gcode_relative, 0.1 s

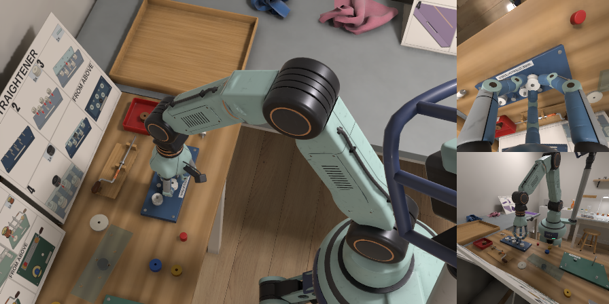R 394 -200 60, 1 -1 -100, 94 34 0, 20, tips 0 -19 146, 16 9 146, -15 8 147. Base. Camera 327 500 1242, -5 -55 -83, -100 2 4

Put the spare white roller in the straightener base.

G91 G1 X0.9 Y-1.0 Z-1.2 A0.1 B0.0 C0.5 S5.4
